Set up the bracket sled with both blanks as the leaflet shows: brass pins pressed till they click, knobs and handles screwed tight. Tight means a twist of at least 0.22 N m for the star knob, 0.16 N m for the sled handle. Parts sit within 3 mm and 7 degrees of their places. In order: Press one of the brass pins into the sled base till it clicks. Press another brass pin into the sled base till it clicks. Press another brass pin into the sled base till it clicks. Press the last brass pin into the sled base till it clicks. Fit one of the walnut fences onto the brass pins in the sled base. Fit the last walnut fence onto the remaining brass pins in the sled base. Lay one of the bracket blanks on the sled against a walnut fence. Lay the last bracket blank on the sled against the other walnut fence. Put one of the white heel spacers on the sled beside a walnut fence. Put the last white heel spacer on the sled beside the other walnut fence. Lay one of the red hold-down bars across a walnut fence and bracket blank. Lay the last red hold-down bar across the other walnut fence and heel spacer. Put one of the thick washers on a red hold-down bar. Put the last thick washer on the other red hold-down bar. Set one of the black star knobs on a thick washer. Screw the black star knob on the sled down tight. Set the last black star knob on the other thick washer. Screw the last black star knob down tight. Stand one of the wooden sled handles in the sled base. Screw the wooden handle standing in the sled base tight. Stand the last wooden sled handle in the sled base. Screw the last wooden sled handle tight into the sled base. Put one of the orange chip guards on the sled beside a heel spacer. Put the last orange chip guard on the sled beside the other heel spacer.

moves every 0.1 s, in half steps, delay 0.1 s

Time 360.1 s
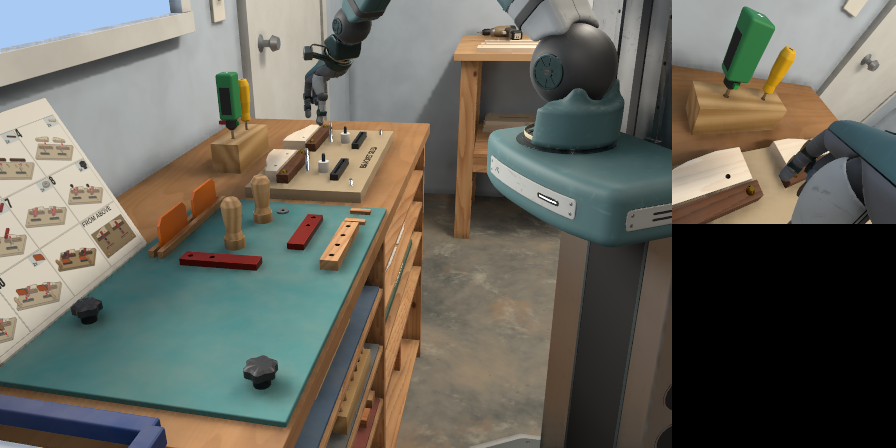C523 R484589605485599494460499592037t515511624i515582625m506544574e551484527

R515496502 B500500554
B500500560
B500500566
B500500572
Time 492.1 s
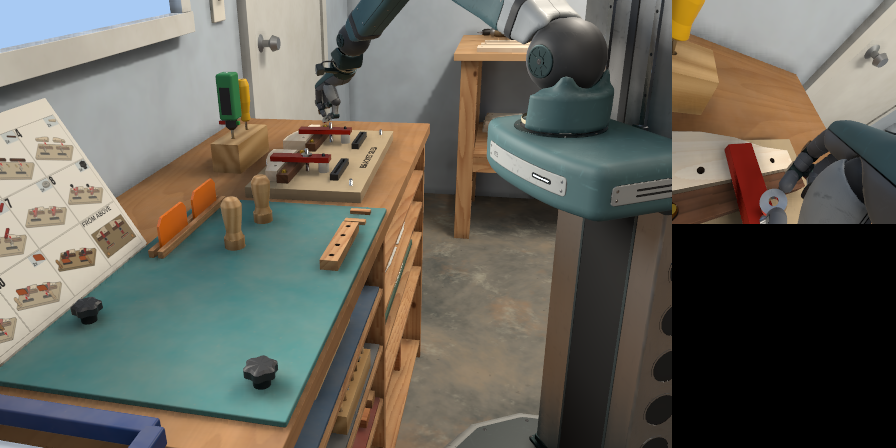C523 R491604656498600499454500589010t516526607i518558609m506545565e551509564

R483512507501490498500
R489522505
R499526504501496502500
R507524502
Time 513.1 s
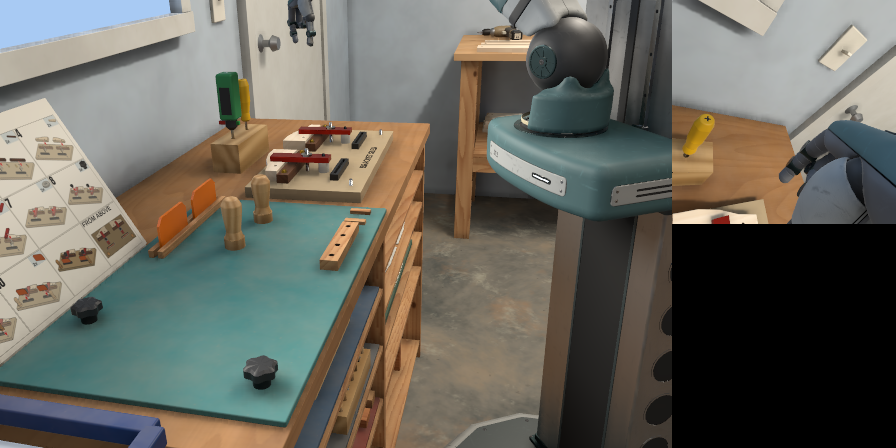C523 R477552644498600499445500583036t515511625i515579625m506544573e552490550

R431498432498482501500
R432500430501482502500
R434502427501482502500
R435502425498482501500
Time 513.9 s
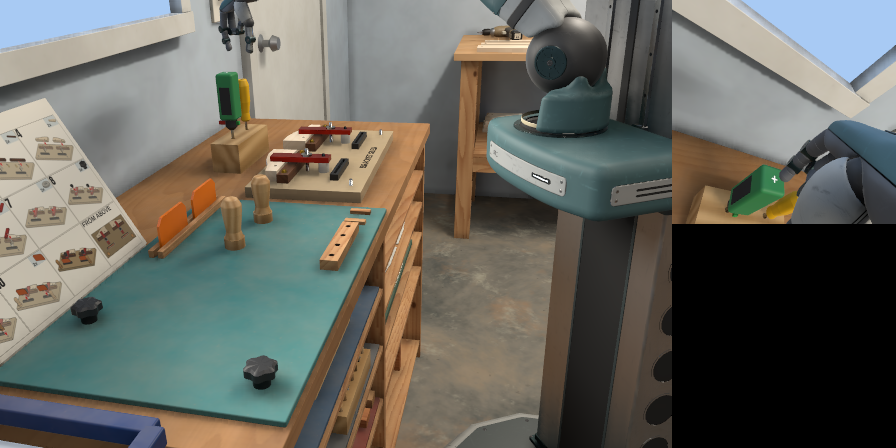C523 R444551613500600499425500566035t515512625i515581625m506543574e540490539

R447500413498482501500
R450500412500482500500
R453500407501482502500
R455500407501484502500
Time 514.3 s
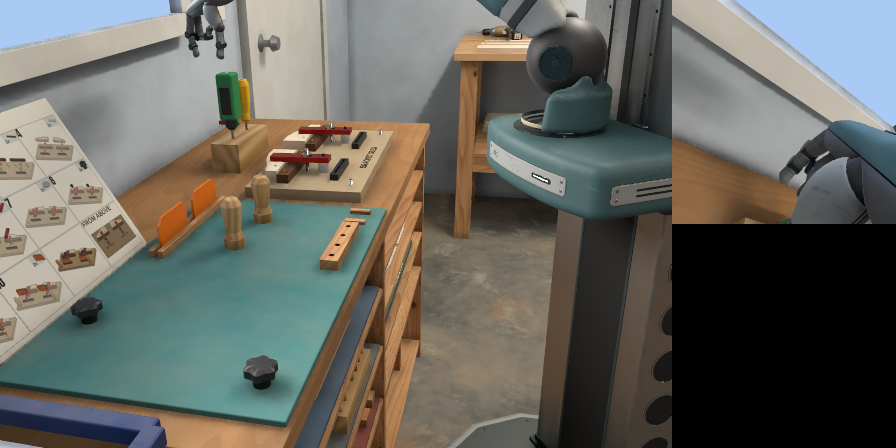C523 R431551594500600499417501556035t515512625i515581625m506543574e535490533

R457500404498484501500
R460500403500484500500
R464502400500482500500
R468500399500482500500
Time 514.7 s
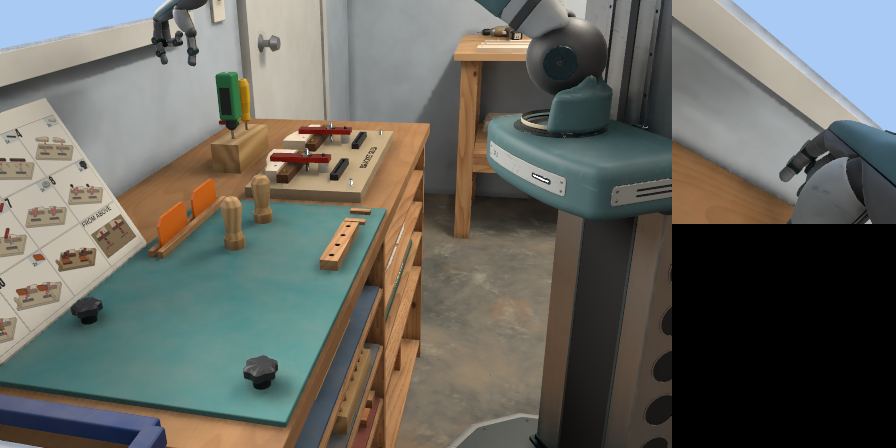C523 R420551574500600499410500545035t515512625i515581625m506543574e531490525

R469500398500484500500
R471500396501484502500
R474500393501482502500
R479500394500482500500
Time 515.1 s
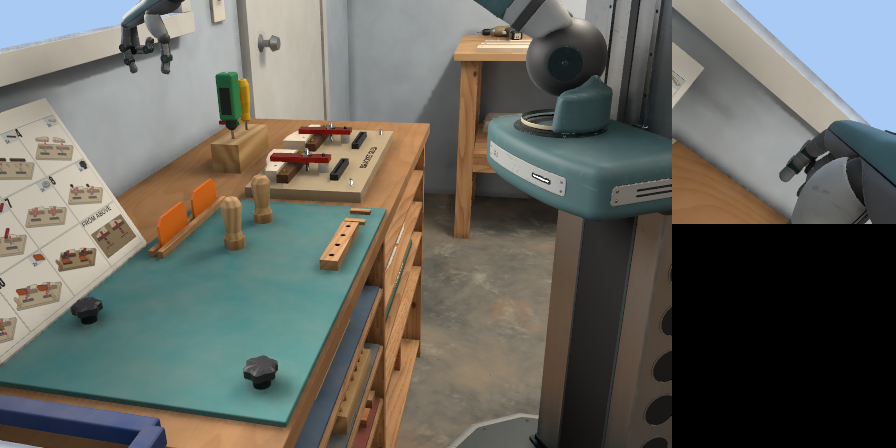C523 R412551552500600499405500532035t515512625i515581625m506543574e528490518

R482502393500484500500
R486506392500484500500
R489510395500484500500
R492518396500484500500
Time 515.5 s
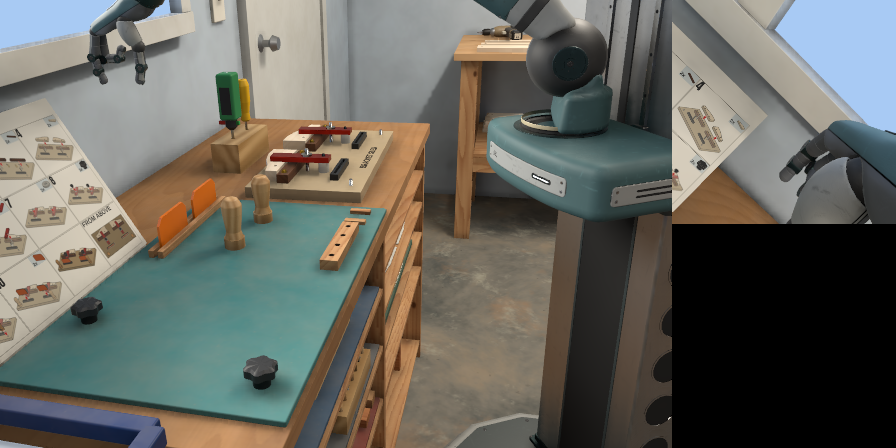C523 R407552532500600500402500521035t515512625i515581625m506543574e526490510

R497528401499484502500
R501536408499484502500
R504542410498484501500
R504554410500486500500
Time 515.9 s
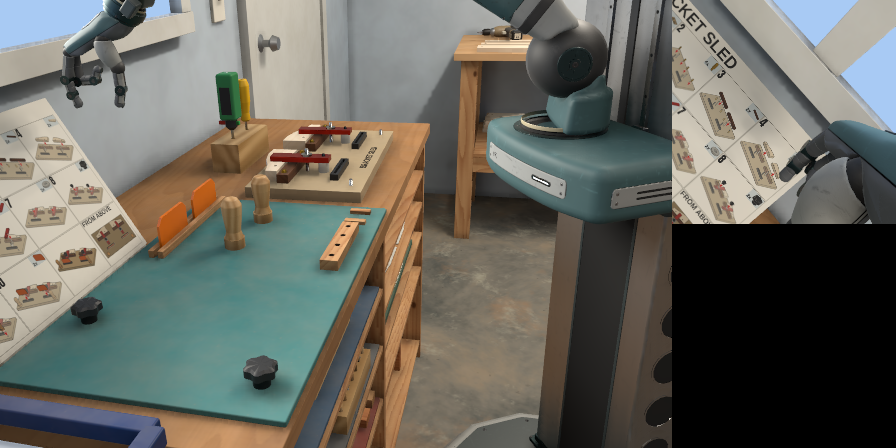C523 R404557509500600500400500509035t515512625i515581625m506543574e524490502

R507562413500486500500
R509566421500486500500
R510568425499488502500
R512572424498488501500
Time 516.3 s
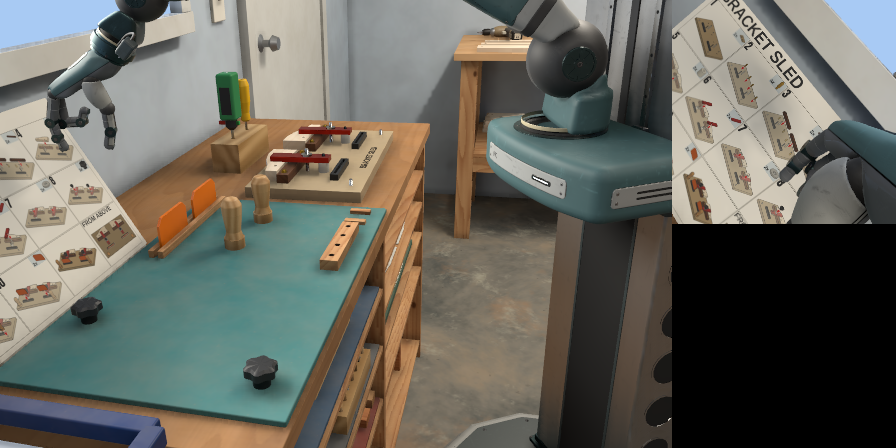C523 R404569489500600500400500498035t515512625i515581625m506543574e522493495

R514572425500488500500
R516574425500488500500
R516572425499488502500
R518572424501488502500
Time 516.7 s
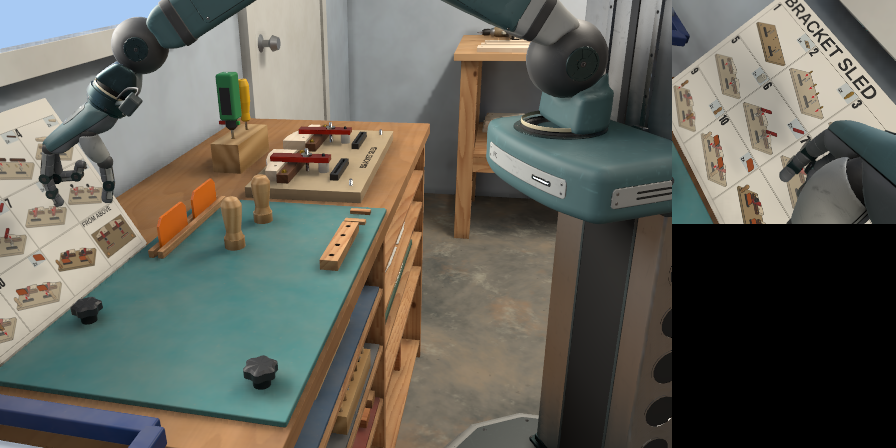C523 R406587470501600500401501487035t515512625i515581625m506543574e518498488

R521572426500488500500
R520564432500488500500
R519556441501490502500
R518544453499492502500
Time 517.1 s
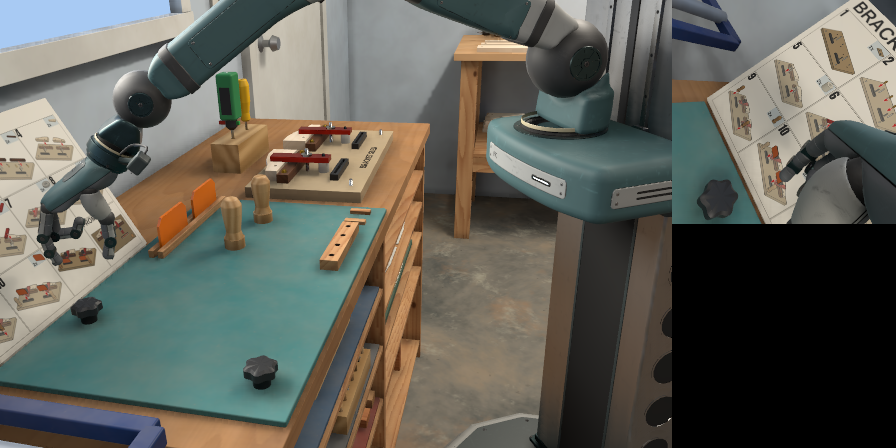C523 R409600456500600500402500479035t515512625i515581625m506543574e515505481

R516532467
R509518481500498500500
hold
R504500501500500500500
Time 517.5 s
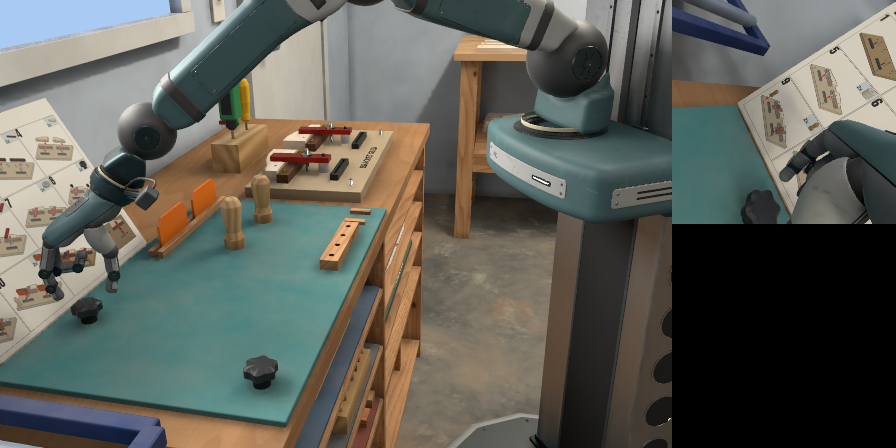C523 R411609447500600500403500474035t515512625i515581625m506543574e514509478

R504498501
hold
hold
R499516504
